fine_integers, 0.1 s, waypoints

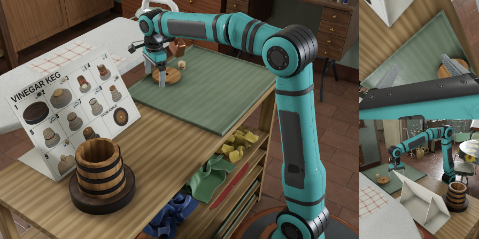R 758 -64 106, 0 1 -100, 93 -38 -1, 110. Camera -172 965 938, 49 -63 -60, -79 -62 0
75833,-6357,10638,-25944,-17480,-57,10989

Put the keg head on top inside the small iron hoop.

79228,-17127,8287,-25862,-17818,10,11000
